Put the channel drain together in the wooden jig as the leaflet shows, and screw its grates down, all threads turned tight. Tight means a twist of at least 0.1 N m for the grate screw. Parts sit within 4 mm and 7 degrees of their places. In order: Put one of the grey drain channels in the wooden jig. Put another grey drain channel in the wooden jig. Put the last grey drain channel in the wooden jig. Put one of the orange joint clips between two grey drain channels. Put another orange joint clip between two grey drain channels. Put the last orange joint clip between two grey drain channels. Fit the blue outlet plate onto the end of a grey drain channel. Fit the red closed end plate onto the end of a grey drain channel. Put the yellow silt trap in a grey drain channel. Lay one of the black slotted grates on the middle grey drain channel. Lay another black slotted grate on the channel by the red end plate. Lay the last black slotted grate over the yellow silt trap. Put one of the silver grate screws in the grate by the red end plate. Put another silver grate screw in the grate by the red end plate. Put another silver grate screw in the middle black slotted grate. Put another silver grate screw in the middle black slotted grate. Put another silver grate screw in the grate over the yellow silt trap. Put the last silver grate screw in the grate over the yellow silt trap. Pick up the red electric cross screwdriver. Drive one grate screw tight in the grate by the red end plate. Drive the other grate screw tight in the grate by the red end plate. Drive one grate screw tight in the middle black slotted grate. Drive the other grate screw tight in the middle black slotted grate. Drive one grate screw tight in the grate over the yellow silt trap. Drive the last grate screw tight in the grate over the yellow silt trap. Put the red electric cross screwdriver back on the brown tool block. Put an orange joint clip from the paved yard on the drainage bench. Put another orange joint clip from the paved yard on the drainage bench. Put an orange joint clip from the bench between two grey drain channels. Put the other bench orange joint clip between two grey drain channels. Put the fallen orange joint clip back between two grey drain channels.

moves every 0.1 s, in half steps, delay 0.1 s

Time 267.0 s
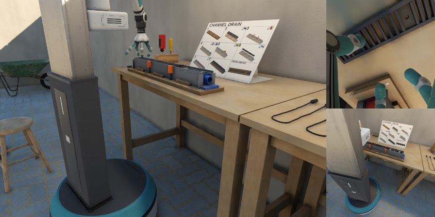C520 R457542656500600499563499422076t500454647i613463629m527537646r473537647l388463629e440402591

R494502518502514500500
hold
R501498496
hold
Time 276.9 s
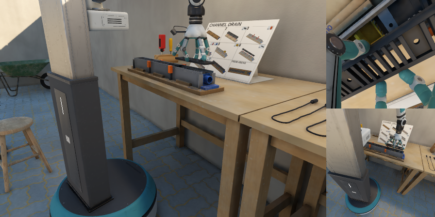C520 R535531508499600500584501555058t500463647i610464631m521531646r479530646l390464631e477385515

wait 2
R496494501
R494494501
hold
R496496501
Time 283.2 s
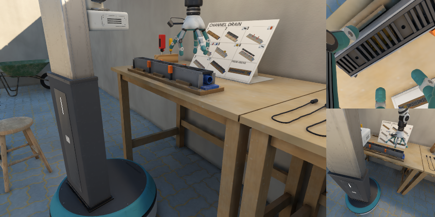C520 R532522501500600500583500555126t500427650i613463629m541557650r459557650l385463627e470380512

Ri500500501
Rt500493498m505507497r495507497
Rt500496499r497504498
Rt500496499i501500499r498503499
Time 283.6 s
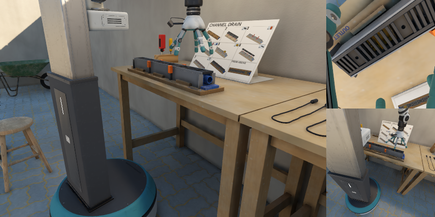C520 R532522501500600500583500555158t500411647i612464630m552571647r448571647l387463629e470380512

Rm501502500
R498496500t500507500m498497500r502497500
R498494500t500512500m495494500r505493500
R498492500t500512500m494491500r506491500
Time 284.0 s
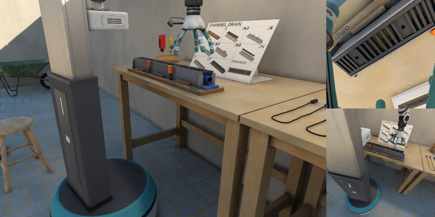C520 R532522501500600500583500555153t500416647i611464631m550569647r450569647l387463629e469379513

R500488498t500509500m494491500r506491500
R500490498t500507500m494491500r506492500
R498494500t500505500m494491500r507492500
Rt500505500m493491500r507491500
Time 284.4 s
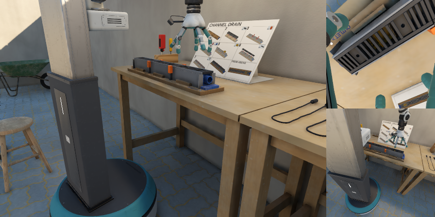C520 R532520501500600500583500555129t500427647i611464631m542558647r458558647l387463629e468379513

Rt500506500m493491500r507491500
Rt500507500m493491500r507491500
Rt500508500m493491500r507491500
Rt500508500m493491500r507490500
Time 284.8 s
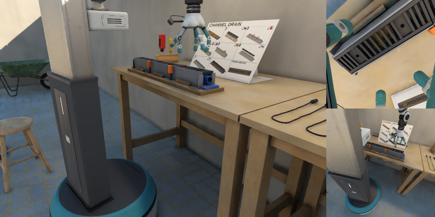C520 R532520501500600500583500555105t500435647i611464631m534547647r466547647l387463629e468379513

Rt500508500m493490500r507490500 B505494500
Rt500508500m493490499r507490499 B514484500
Rt500508500m493490495r507490495 B523473500
Rt500509500m493490491r507490491 B530464499
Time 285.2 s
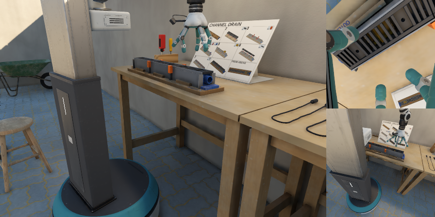C520 R539520501501600500583499555079t500445647i611464631m526535645r475535645l387463629e477379512

Rt500510499m494491488r506491488 B535458499
Rt500511497m494492490r506492490 B538455500
Rt500511493m494492494r506492494 B537456500
Rt500511490m494492498r506491498 B534460500
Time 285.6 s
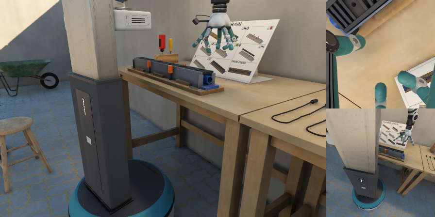C520 R565520498500600500584500555052t500458644i611464631m518524633r483524633l387463629e502379509

Rt500510489m494491500r504494500 B528467499
Rt500510492m497496500r503496500 B521475499
Rt500510496m497496500r503496500 B512486500
Rt500508499
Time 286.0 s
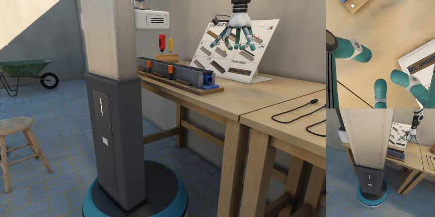C520 R581521496500600500584500555032t500471633i611464631m513517633r487518633l387463629e516378508

Rt500506500
Rt500505500
Rt500502499m499499499r501499499
Rt500503498i500499500m498498498r502498498l503501502
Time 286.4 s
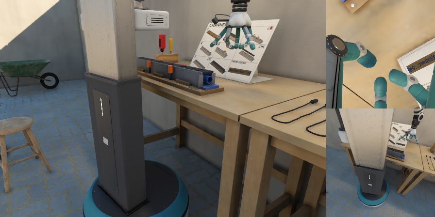C520 R579520497500600500584500555024t500478633i611464631m511516633r489516633l387463629e516379508

Rt500502500i501499498m500501500r500501500l500501500
Rt500501500i501499499m500499500r500499500
Rt500502499i499500501m499498499r501498499l502501502
Rt500501501i501500499m501501501r499501501l499499499
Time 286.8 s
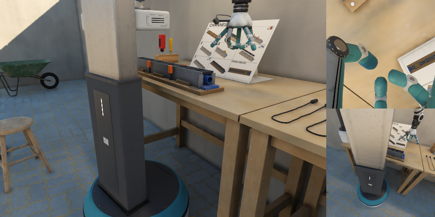C520 R580520496500600500584500555021t500480632i612463630m511514632r489515632l388464630e516379508

Rm501501501r499501501
R499490502500498500500
R500470508500492500500
R501446518500486500500i502499498
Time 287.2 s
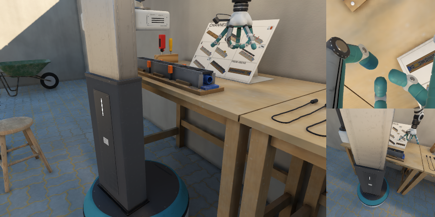C520 R580518497500600500582500557022t500481633i609465633m511515633r489515633l387463629e515377509

R501418529500480500500
R502400539500474500500
R502392547500470500500i504499496
R502394555500468500500
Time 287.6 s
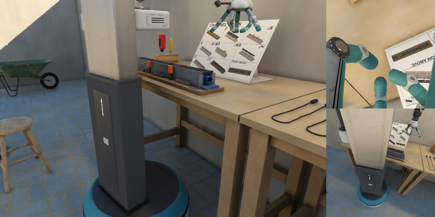C520 R581497505500600500570500572022t500481633i609464633m511515633r489515633l387463629e502371513

R502400565500470500500
R503412578500470502500i503499498
R503428594502472501500
R503452607502480500500i503499497
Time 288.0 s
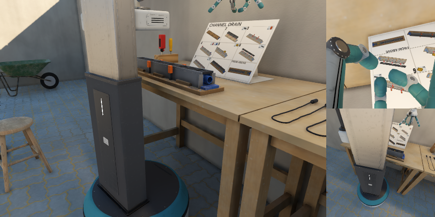C520 R582479520500600500554500584022t500481633i611464631m511515633r489515633l387463629e493368517

R500480614500488500500
R497504616500498502500
R495522617502512500500
R490530616502524500500
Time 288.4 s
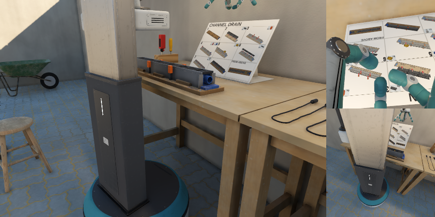C520 R582477549500600499551500586022t500481633i613463629m511515633r489515633l387463629e494369524

R486526615502536500500
R484516616502550500500
R480502617502564500500
R478490615502570500500
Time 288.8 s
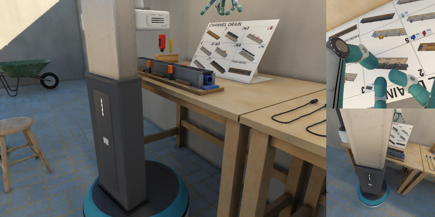C520 R579481575500600499578500562022t500481633i613463629m511515633r489515633l387463629e499371533

R475482614502572500500
R475478614502570500500
R473478614502564500500
R476482616502556500500
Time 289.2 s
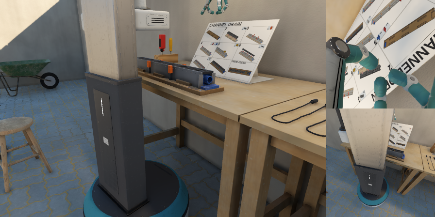C520 R573477601500600499599500515022t500481633i613463629m511515633r489515633l387463629e501374542

R478488615502546500500
R480496615502536501500
R480504615502530501500
R482514614502524500500
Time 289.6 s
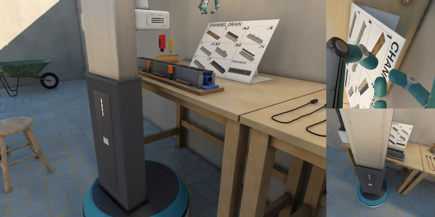C520 R569476628500600499599500485022t500481633i613463629m511515633r489515633l387463629e504382556

R485530611502516500500
R489548602502512500500
R494570590
R497588571502502500500
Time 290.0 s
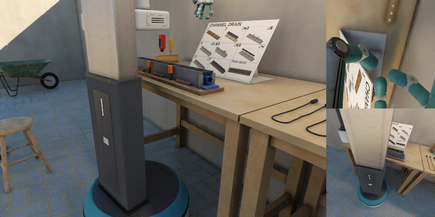C520 R567487652500600499597500475022t500481633i613463629m511515633r489515633l387463629e509397572

R504604548
R509612529
R513616509504496499500
R515618494504494499500
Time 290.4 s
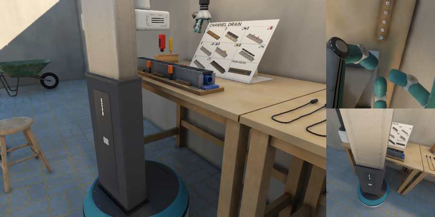C520 R568511660500600499597500476022t500481633i613463629m511515633r489515633l387463629e514412581

R516618481502494500500
R517614477
R516606473500496500500
R513590472500496500500
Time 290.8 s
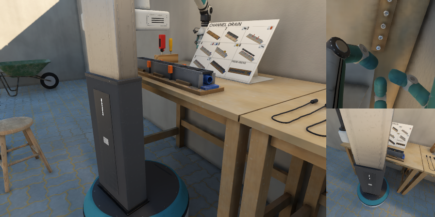C520 R572537656500600499598500479022t500481633i613463629m511515633r489515633l387463629e519424584

R511564477502496500500
R506538484
R502514491
hold
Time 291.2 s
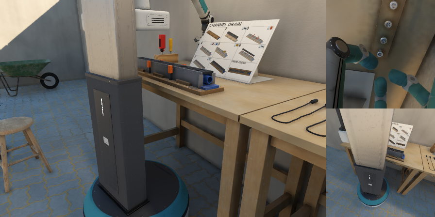C520 R573547653500600500598500481022t500481633i613463629m511515633r489515633l387463629e521429584

hold
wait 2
R503496495
hold
R501498496
